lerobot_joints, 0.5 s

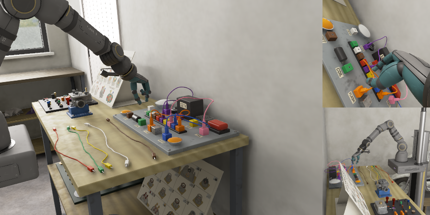R joints 22 28 34 105 -43 12 21, 572 83 122, 10 -5 -99, 94 34 8, 12, tips 13 22 104, 13 57 106, 5 36 62. Torso joints 579. Base. Camera 137 -882 378, 45 85 -26, 88 -48 -6
{"j1.pos": 22.0, "j2.pos": 28.3, "j3.pos": 33.9, "j4.pos": 105.3, "j5.pos": -42.9, "j6.pos": 11.6, "j7.pos": 20.9, "grip.pos": 15, "thumb_x.pos": 12.9, "thumb_y.pos": 21.9, "thumb_z.pos": 104.2, "index_x.pos": 12.8, "index_y.pos": 57.1, "index_z.pos": 105.7, "middle_x.pos": 5.2, "middle_y.pos": 36.2, "middle_z.pos": 62.3, "t1.pos": 579.0, "forward.pos": 0.0, "left.pos": 0.0, "turn_left.pos": 0.0}

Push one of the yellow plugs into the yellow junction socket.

{"j1.pos": 22.2, "j2.pos": 28.5, "j3.pos": 34.1, "j4.pos": 105.2, "j5.pos": -42.9, "j6.pos": 11.6, "j7.pos": 20.7, "grip.pos": 15, "thumb_x.pos": 12.6, "thumb_y.pos": 21.6, "thumb_z.pos": 105.0, "index_x.pos": 13.0, "index_y.pos": 57.3, "index_z.pos": 104.9, "middle_x.pos": 5.1, "middle_y.pos": 36.2, "middle_z.pos": 62.5, "t1.pos": 578.9, "forward.pos": -56.6, "left.pos": 57.2, "turn_left.pos": 0.1}
